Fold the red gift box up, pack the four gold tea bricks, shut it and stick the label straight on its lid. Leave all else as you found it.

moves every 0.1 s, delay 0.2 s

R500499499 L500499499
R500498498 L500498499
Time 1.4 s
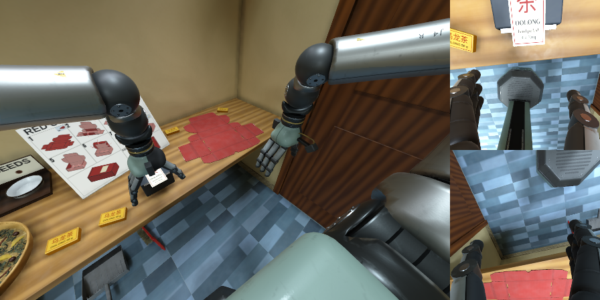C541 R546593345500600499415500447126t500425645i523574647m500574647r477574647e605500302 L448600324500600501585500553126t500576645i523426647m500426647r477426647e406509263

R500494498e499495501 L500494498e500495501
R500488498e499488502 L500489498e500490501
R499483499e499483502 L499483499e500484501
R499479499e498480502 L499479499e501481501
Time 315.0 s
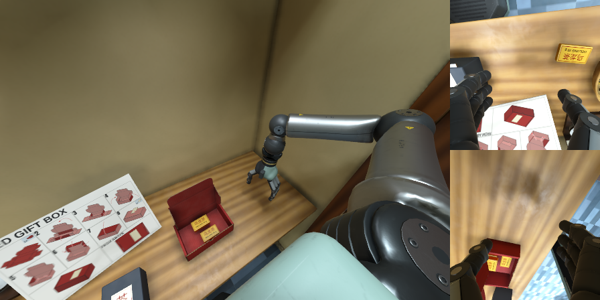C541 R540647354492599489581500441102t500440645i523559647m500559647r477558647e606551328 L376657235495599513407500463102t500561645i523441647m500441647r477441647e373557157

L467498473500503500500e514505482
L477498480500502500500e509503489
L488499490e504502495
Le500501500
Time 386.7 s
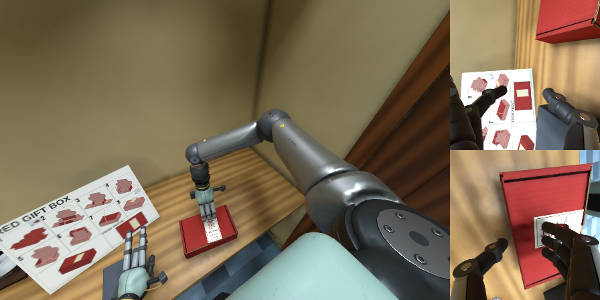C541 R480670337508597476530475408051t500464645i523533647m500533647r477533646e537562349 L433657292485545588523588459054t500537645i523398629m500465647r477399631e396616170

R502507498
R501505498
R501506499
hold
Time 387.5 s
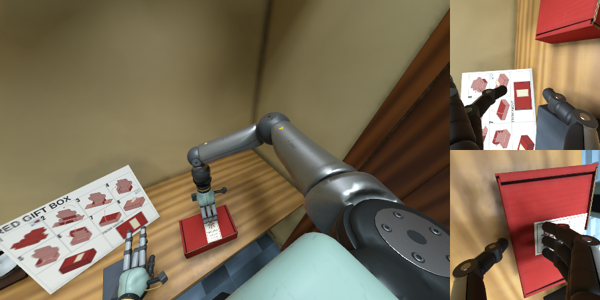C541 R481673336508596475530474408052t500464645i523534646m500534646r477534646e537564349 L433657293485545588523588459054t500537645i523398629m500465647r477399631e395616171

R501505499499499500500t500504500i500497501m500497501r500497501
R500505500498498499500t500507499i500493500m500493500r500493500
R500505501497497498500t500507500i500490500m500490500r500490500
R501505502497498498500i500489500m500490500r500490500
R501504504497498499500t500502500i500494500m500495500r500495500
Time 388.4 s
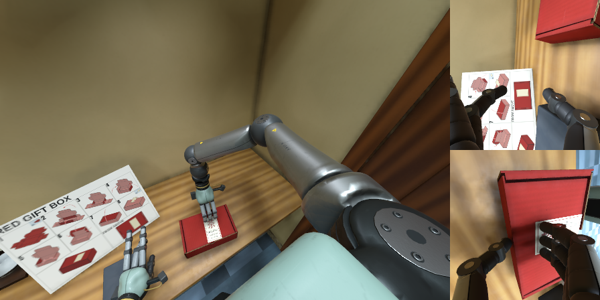C541 R480673337513593466534463413042t500470645i523530648m500530647r477530647e531565348 L433657293485545588523588459054t500537645i523398629m500465647r477399631e396616171

Ri500493499
Rm500494500r500494500
Rt500503499i500496499m500498499r500498499
Rt500512497i500492498m500493498r500493498
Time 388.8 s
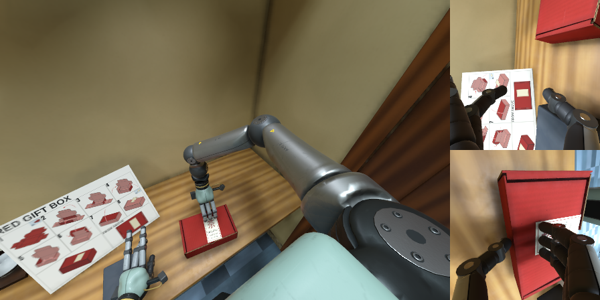C541 R480673337514593465534462414042t500470645i523529647m500529647r477529647e531565348 L433657293485545588523588459054t500537645i523398629m500465647r477399631e396616171

Rt500521494i500487497m500488497r500488497
Rt500525490i500483495m500484496r500484496
Rt500523491i500484496
Rt500522491i500486496m500487497r500487497 L502499500500501500500
R501501501t500508499i500500502m500498502r500499502 L506499504499501500500
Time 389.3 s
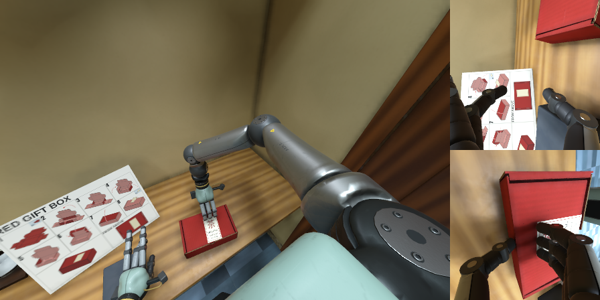C541 R480673338514593465534463414025t500480643i523521645m500523645r477523645e531565348 L433657292485545588523588459054t500537645i523398629m500465647r477399631e396616171

R500496503t500478508i500524507m500520506r500521506 L511498511497502499500
R500488504t500448505i500544505m500543504r500546504 L520498521495503498500
R499481505t500445502i500549499m500547500r500548499 L527497529493504497500
R500484505501504500500t500459496m500533496 L531497533492504496500
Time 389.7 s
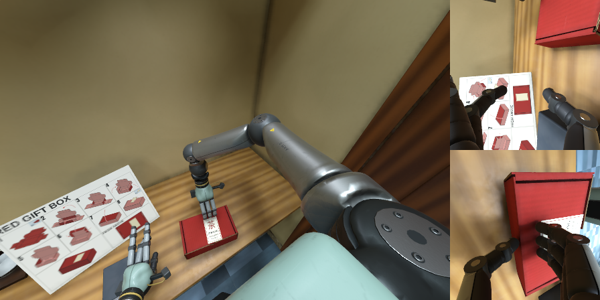C541 R480672339514593466534463414037t500476647i523532650m500530649r477532650e530565348 L436656296488548587523587455054t500537645i523398629m500465647r477399631e396617173

R502492504501508499500m500517496 L532497533492504496500e510517543
R505495502501514499500t500490497 L531497532492505497500
R507494501502519500500 L529498529492505497500
R510493500503522499500 L526502524494503497500
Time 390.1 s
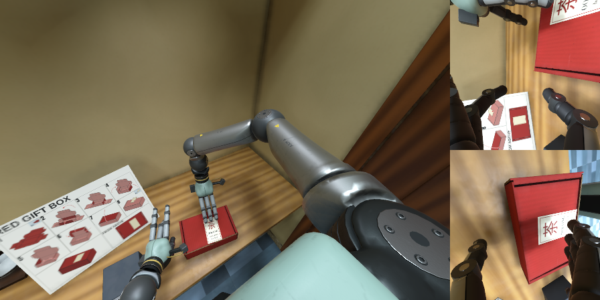C541 R480666341510593466523464410126t500428646i523573647m500572647r477572647e535562348 L451656312497559580524579443054t500537645i523398629m500465647r477399631e403627192

R511493500502523499500 L522508517497502498500
R511493499502523499500 L518511511
R511493498502523499500 L513511507
R512493497502522499500 L508507504500500500500
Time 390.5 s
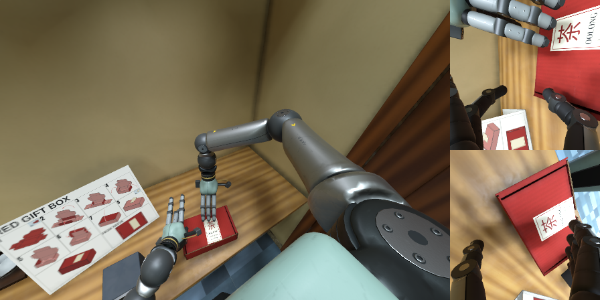C541 R484663341500595467491468406126t500425645i523573647m500572647r477573647e548562349 L460659321501564577524574438054t500537645i523398629m500465647r477399631e409631202

R513493496503522499500e529498498
R513494495503522499500
R513495494502522499500
R514497493502523499500
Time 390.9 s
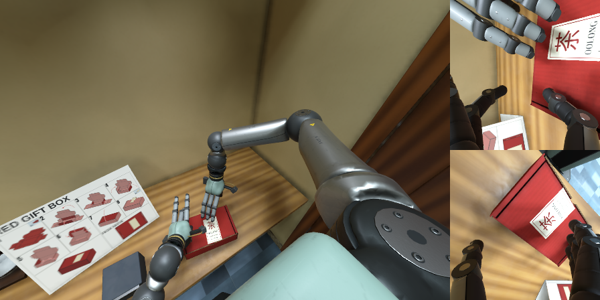C541 R489660340492596473459472413126t500425645i523573647m500572647r477573647e562562348 L462660322501564577524574438054t500537645i523398629m500465647r477399631e410632204

R515499492502523499500
R514500491502522500500
R514502490502522499500
R514502489502523499500
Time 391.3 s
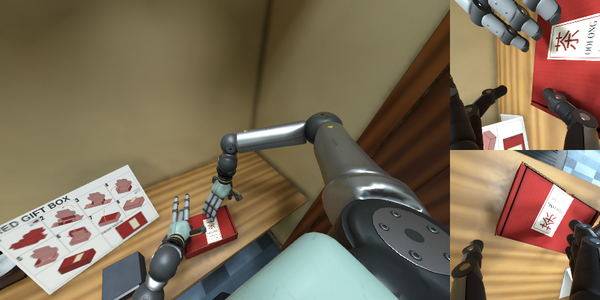C541 R495660338485597479435474428126t500425645i523573647m500572647r477573647e572563346 L462660322501564577524574438054t500537645i523398629m500465647r477399631e410632204

R512502487503523499500
R510502486503521499500e514500494
R507503486502519499500
R504510489501514499500
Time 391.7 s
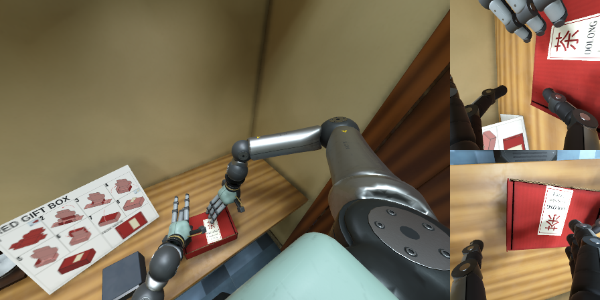C541 R500661334481598489414478454126t500425645i523573647m500572647r477573647e582565342 L462660322501564577524574438054t500537645i523398629m500465647r477399631e410632204

R502519493501508499500
R500520497
R500518498500501500500
R500511498
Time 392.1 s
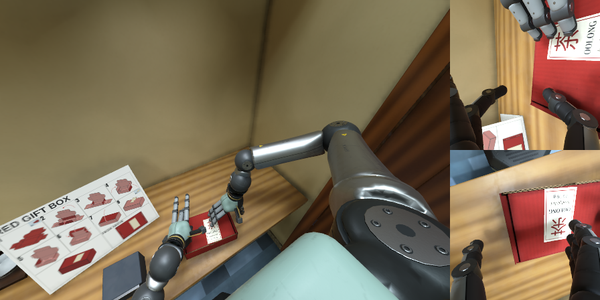C541 R502667331481598494407480469126t500425645i523573647m500572647r477573647e584567341 L462661322501564577524574438054t500537645i523398629m500465647r477399631e410632204

hold
hold
hold
hold
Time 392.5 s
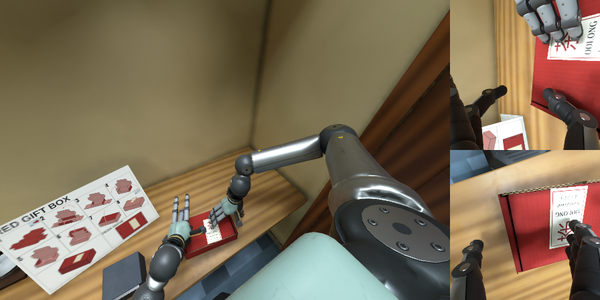C541 R502671330481598494407480470126t500425645i523573647m500572647r477573647e583570341 L462661322501564577524574438054t500537645i523398629m500465647r477399631e410632204

R499499499 L499500498
R498498499
L499499498
hold
hold
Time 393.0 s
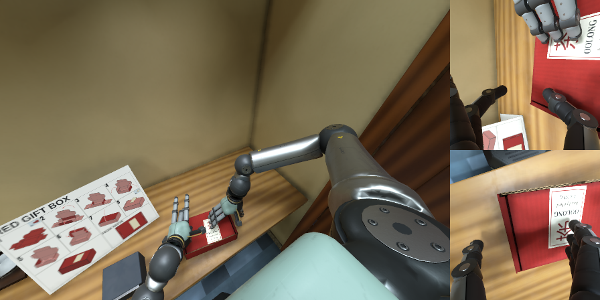C541 R502671330481598494407480470126t500425645i523573647m500572647r477573647e583570341 L462661322501564577524574438054t500537645i523398629m500465647r477399631e410632204

R501503496 L501504498
R502507494 L501509497
R502509494 L501510497
R501508496 L500508497
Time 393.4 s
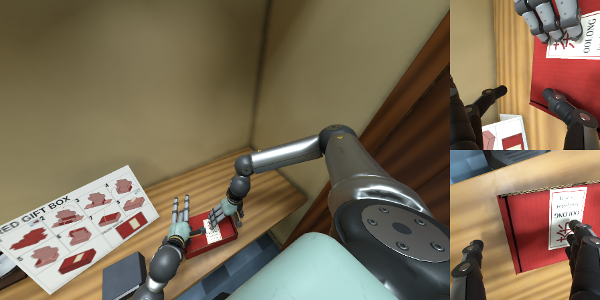C541 R502673329481598493407480470126t500425645i523573647m500572647r477573647e583571341 L462663322501564577524574437054t500537645i523398629m500465647r477399631e410632203

R500507497 L500507498
R500505498 L500506499
Lt500502500
R500504499
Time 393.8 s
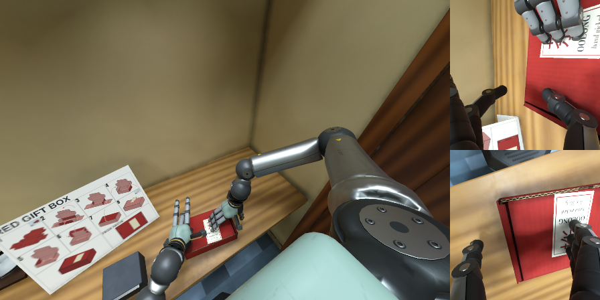C541 R502675329480598494407479470126t500425645i523573647m500573647r477573646e583572341 L462665321501564577524574438052t500535645i523398629m500465647r477399631e410632203

Lt500506501
Ri500499500 Lt500507501
Lt500508501
Rr500498501 Lt500509501
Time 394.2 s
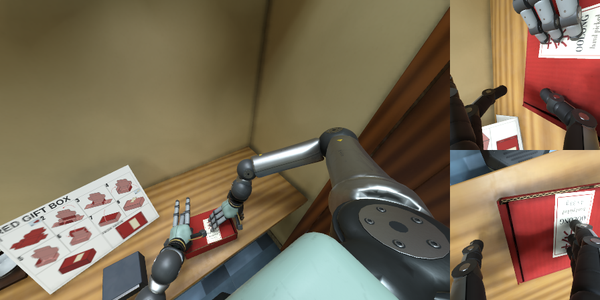C541 R502675329478597494407477470126t500425645i523574646m500574646r477574646e583572341 L462666322501564577524574438051t500533644i523398629m500465647r477399631e410632203

L499503499t500509501
Ri500498501 L499506499t500510501
L499509499t500511502
Rr500497501 Lt500512502
Rm500498501 Lt500514502
Lt500516502
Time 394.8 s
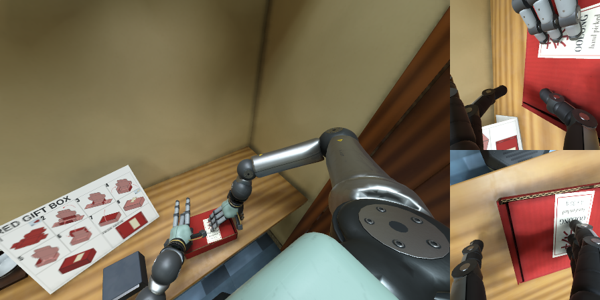C541 R502675330478597494407477470126t500425645i523574646m500574646r477574646e583572341 L462666322501564577524574438049t500531643i523398629m500465647r477399630e411633203

R500503498i500498501 L498507500500500500500t500518502
Lt500519502
Rr500497502 Lt500520502
Lt500521502
R500506498 L499507500t500522502
R500508498 Lt500523502
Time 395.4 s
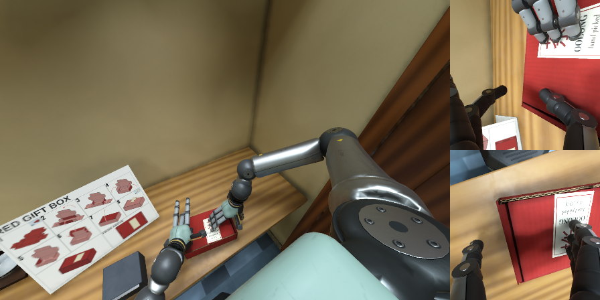C541 R502675330478597494407477470126t500425645i523573647m500573647r477574646e583572341 L462666322502564577525574438049t500531643i523398629m500465647r477399630e410633203

R500508498 Lt500524502
L499508500t500525502
Rm500498501r500496501 Lt500525501
R500507498 Lt500525501
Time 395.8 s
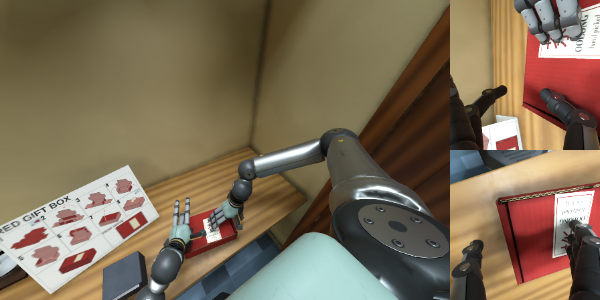C541 R501676330477597494408476470126t500425645i523573647m500574646r477574647e584572341 L462666322502564577524574438051t500533644i523398629m500465647r477399630e410633203

hold
R500507500
R500507501500498496500m500497501r500496502 Lt500525500
R499507504
R499506505501498495500i500497501r500495502 Lt500526500
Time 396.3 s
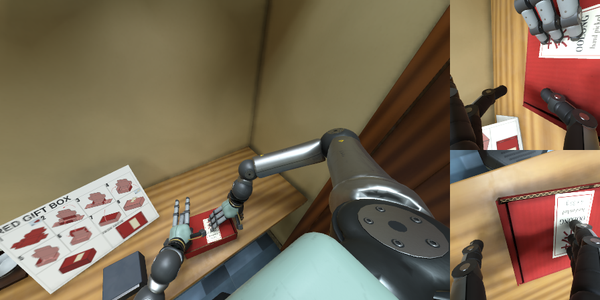C541 R501676330476597493408475469126t500425645i523574646m500574646r477574646e584572341 L462666322502564577524574438051t500534644i523398629m500465647r477399630e410633204

R498506507
R498506509501499495500
R498506509501499495500
R498506510i500496502m500495502r500494503
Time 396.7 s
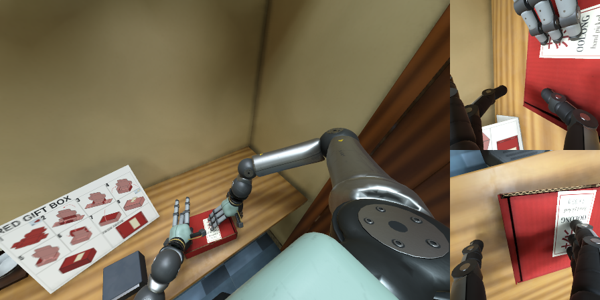C541 R501676332477597492410475465126t500425645i523574646m500575646r477575646e584572341 L462666323502563577524575438052t500534644i523398629m500465647r477399630e410633204

R499506509501501496500i500495502r500493503
R499506507
R500506506501502495500i500494502m500494502r500491503
Rm500493502
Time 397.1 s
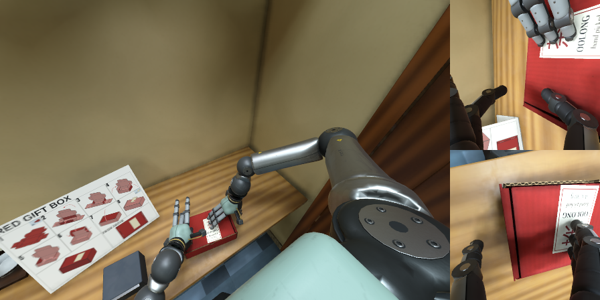C541 R501676334477597491411475463126t500425645i523575646m500575646r477576646e583572342 L462666323502563577525575438052t500535644i523398629m500465647r477399630e410633204

R500506505m500493503r500490504
Ri500493502m500493503
R501506504m500493503r500490504
R502506500m500492503
R504507496r500489504e492499504
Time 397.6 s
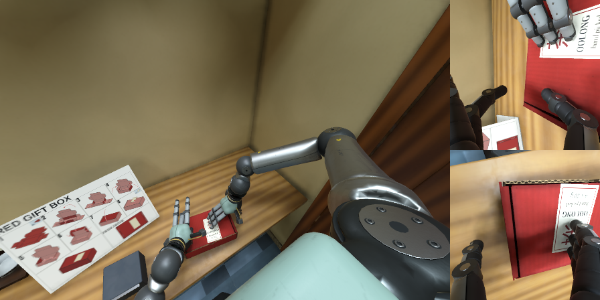C541 R500676334477597491411475462126t500425645i523574646m500575646r477575646e582572342 L462666323502563577525575438052t500535644i523398629m500465647r477399630e410633204

R505507491i500494503e493501503
R507507487e494503502
R508508483m500493503 Lt500525500
R508508483i500495502r500490503
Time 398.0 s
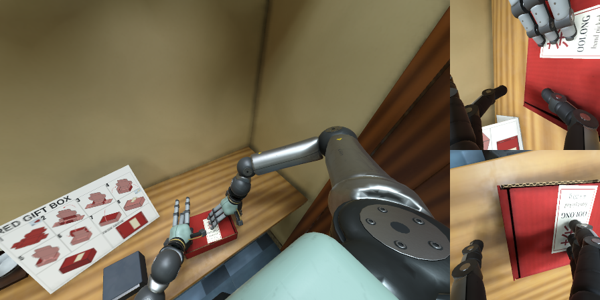C541 R501676333477597492410475464126t500425645i523573646m500573646r477574646e583571341 L462666322502564577525575438053t500535644i523398629m500465647r477399630e411633203

R509508482
R509508483r500490503
R508508483m500493502
R508508484
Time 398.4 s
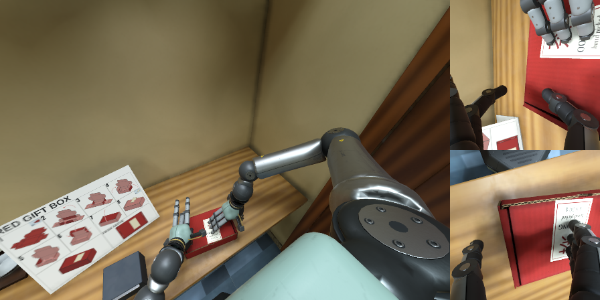C541 R502676327476597493409475466126t500425645i523573647m500573647r477573647e585572340 L462666322502564577525574438053t500535644i523398629m500465647r477399630e411633203

Lt500524500
Ri500495501
hold
Ri500496501
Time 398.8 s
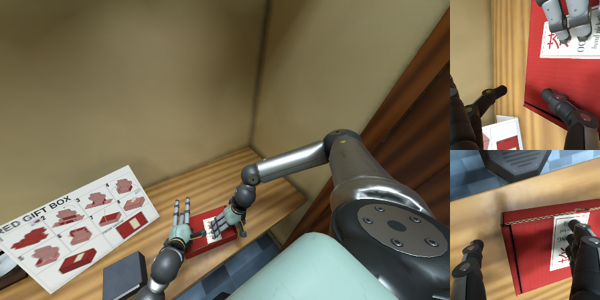C541 R504676323476597493409475466126t500425645i523572647m500573647r477573647e586573340 L462666322502564577525574438053t500535644i523398629m500465647r477399630e411633203

Rm500494502
Rr500491503
R504506495 L499509499t500525499m500498500
R503500498 L499503499t500529498m500495500
R502491502r500492503 L499494500t500534497m500491500e496499504
R500481503 L499483500t500537496m500489500
R500474502i500501500m500501500r500497501 L498474499t500536494m500488500
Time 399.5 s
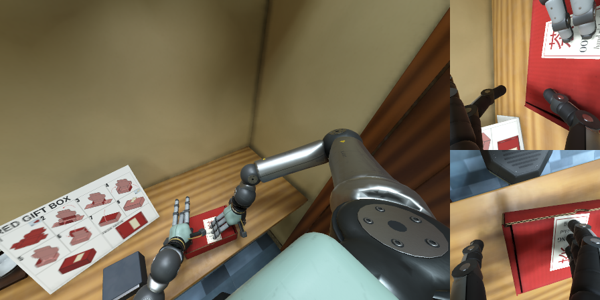C541 R504675323478597492409477466126t500425645i523571647m500571647r477571647e586572339 L462664322502564577525574438060t500540644i523398629m500462647r477399630e411632203

R506476505i500503499m500505498r500505498 L491473496t500530493m500488500
R513483508i500504499r500507498 L481476493t500503501m500488500
R521483513r500506498 L472476488t500488504
R526480517 L466472485t500483505
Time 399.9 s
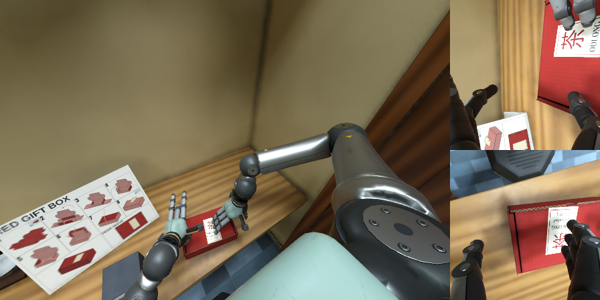C541 R507665326481598492409479465126t500425645i523572647m500571647r477569648e589567339 L458653321502564577524574437114t500578639i523398629m500446647r477399630e408631202

R527480518m500501500r500502499 L465472484t500487503
R526481517 L467475485
R526481517 L470479485t500497501e493495501
R528478520 L474482487499501500500e483491509
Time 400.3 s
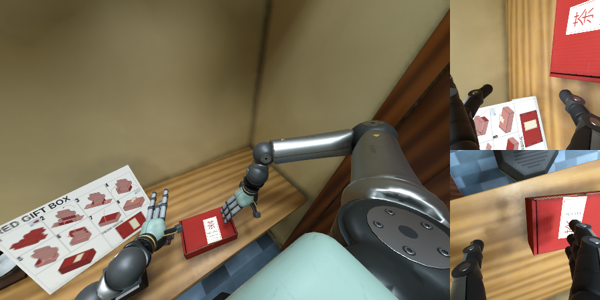C541 R518657334481598492409479464126t500425645i523573647m500573647r477573647e601561332 L443641316501563577525575438102t500562644i523398629m500442647r477399630e408631193

R529478520 L479487489e484491510
R524482515 L488493493499500500500e491495507
R517487509 Le497498505
R509493504
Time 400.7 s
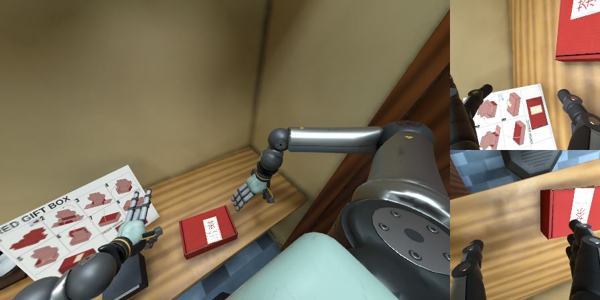C541 R530648342481598492409479464126t500425645i523573647m500573647r477573647e610557324 L434635311502564577525574438101t500561645i523398629m500442647r477399630e402628195

hold
hold
hold
hold
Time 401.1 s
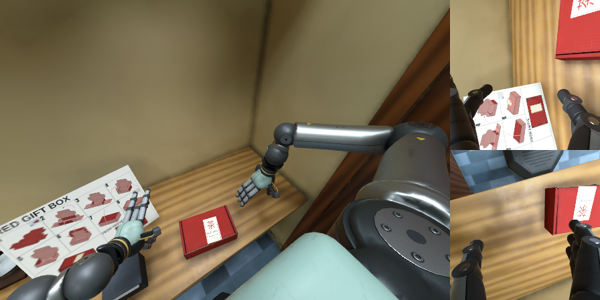C541 R532646343481598492409479464126t500425645i523573647m500573647r477573647e611556323 L434635311502564577524574438101t500560645i523398629m500442647r477399630e402628195

hold
hold
R500500498
hold
